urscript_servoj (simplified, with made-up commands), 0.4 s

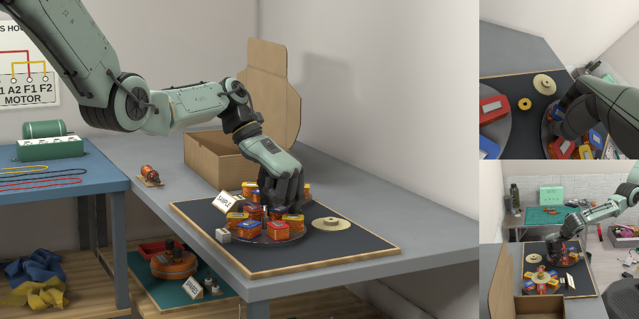R joints -14 33 56 -37 -91 93, 698 26 44, 0 0 -100, 19 -98 0, 16, tips 19 33 148, 20 80 150, 8 54 75, -13 52 68. Torso joints 724. Camera -393 -1033 550, 66 71 -25, 73 -68 0
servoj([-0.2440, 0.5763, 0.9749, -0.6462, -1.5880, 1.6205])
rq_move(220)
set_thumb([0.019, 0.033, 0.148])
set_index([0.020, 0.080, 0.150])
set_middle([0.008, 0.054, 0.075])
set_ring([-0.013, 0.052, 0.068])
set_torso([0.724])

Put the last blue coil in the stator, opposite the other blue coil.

servoj([-0.2437, 0.5802, 0.9547, -0.6459, -1.5744, 1.6308])
rq_move(217)
set_thumb([0.019, 0.031, 0.149])
set_index([0.020, 0.081, 0.150])
set_middle([0.008, 0.055, 0.075])
